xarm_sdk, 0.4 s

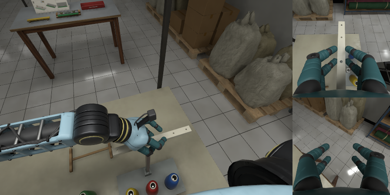R 181 -612 394, 46 -59 -66, -79 -62 0, 55, tips 19 -36 131, 19 36 131, -19 36 131, -19 -36 131. L 286 -121 356, -4 -68 -73, -100 5 1, 17, tips 18 17 131, 19 -17 131, -19 -17 131, -19 17 131. Base. Camera 123 -27 782, 59 -22 -78, -35 -94 0
right.set_servo_cartesian([181.5, -611.8, 394.0, 179.9, -48.7, -52.0])
right.set_gripper_position(421)
right.move_thumb(18.5, -35.9, 131.3)
right.move_index(18.6, 35.6, 131.2)
right.move_middle(-18.6, 35.7, 131.1)
right.move_ring(-18.6, -35.7, 131.0)
left.set_servo_cartesian([285.8, -121.3, 356.5, 179.5, -43.0, -92.7])
left.set_gripper_position(131)
left.move_thumb(18.5, 16.6, 131.2)
left.move_index(18.6, -16.7, 130.9)
left.move_middle(-18.6, -16.6, 131.3)
left.move_ring(-18.6, 17.1, 131.3)
base.move(0.0, 0.0, 0.0)

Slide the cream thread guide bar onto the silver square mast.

right.set_servo_cartesian([181.6, -612.6, 393.6, 180.0, -48.8, -52.0])
right.set_gripper_position(424)
right.move_thumb(18.5, -36.1, 131.3)
right.move_index(18.6, 36.0, 131.2)
right.move_middle(-18.6, 35.8, 131.1)
right.move_ring(-18.6, -36.0, 131.1)
left.set_servo_cartesian([269.9, -103.5, 354.7, 179.8, -41.9, -93.0])
left.set_gripper_position(130)
left.move_thumb(18.5, 16.4, 130.5)
left.move_index(18.6, -17.1, 131.0)
left.move_middle(-18.6, -12.1, 130.2)
left.move_ring(-18.6, 11.1, 130.3)
